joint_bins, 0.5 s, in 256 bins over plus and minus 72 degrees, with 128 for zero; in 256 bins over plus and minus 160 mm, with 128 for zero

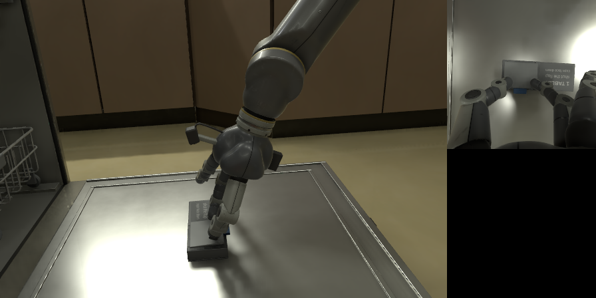R joints -2 61 23 88 -36 17 81, 706 272 55, 28 28 -92, 71 -71 0, 35, tips 0 -30 176, 30 122 160, 0 28 178, -30 122 160. Torso joints 219. Camera 292 693 424, 63 -68 -37, -75 -66 -5

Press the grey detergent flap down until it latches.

128 130 128 127 128 127 128 62 128 127 128 128 128 128 128 128 128 128 128 128 128
